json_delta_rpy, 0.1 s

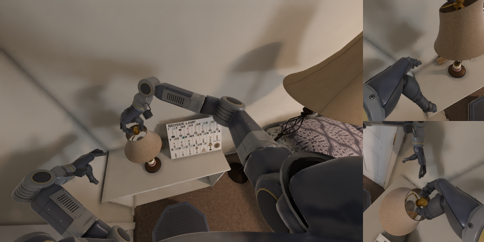R 484 119 467, 0 -1 -100, -6 100 -1, 34, tips 15 22 125, 24 71 125, 6 71 125, -10 40 66, -21 39 60. L 394 315 343, -2 -21 -98, -100 9 0, 96, tips 15 22 117, 21 -115 120, 4 -117 119, -12 -117 115, -28 -113 96. Base. Camera 109 -17 937, 62 -15 -77, -23 -97 0

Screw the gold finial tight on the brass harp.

{"right": {"position": {"x": 0.2, "y": 0.9, "z": 0.0}, "rotation": {"roll": 0.4, "pitch": -0.2, "yaw": 9.8}}}
